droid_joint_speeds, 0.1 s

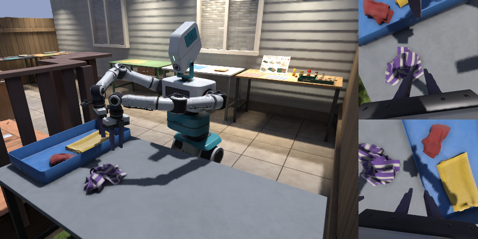R joints 120 29 -127 76 -60 77 52, 554 -217 150, 2 0 -100, -28 -96 -1, 38. L joints 98 -2 -89 46 -86 91 -42, 586 -16 150, 7 -5 -100, -100 1 -7, 37. Torso joints 307. Base. Camera 1170 988 739, -68 -64 -37, -68 73 -1

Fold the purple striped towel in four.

[0.02, 0.01, 0.00, 0.04, -0.01, 0.00, 0.02, 0.70, 0.01, 0.05, 0.01, 0.09, 0.00, 0.00, 0.03, 0.71, 0.000, 0.002, 0.000, 0.23]
